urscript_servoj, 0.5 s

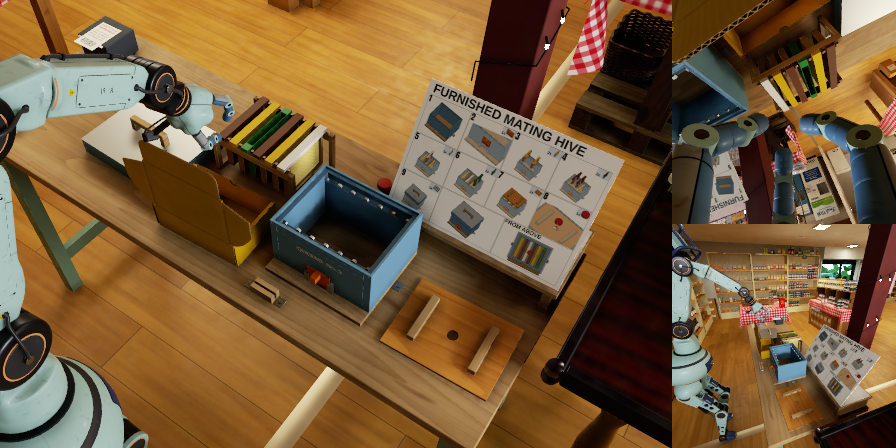R joints -11 4 112 -4 22 -25, 530 96 351, 56 9 -83, 63 60 49, 33, tips 0 -25 147, 21 12 146, -22 12 147. Torso joints 291. Base. Camera -92 -727 1284, 48 40 -78, 64 -77 0
servoj([-0.1854, 0.0775, 1.9615, -0.0751, 0.3865, -0.4413])
rq_move(196)
set_thumb([0.000, -0.025, 0.147])
set_index([0.021, 0.012, 0.146])
set_middle([-0.022, 0.012, 0.147])
set_torso([0.291])
set_base([0.000, 0.000, 0.0000])

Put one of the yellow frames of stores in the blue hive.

servoj([-0.1841, 0.0790, 1.9609, -0.0720, 0.3857, -0.4442])
set_middle([-0.022, 0.013, 0.147])
set_base([0.089, -0.020, 0.0000])
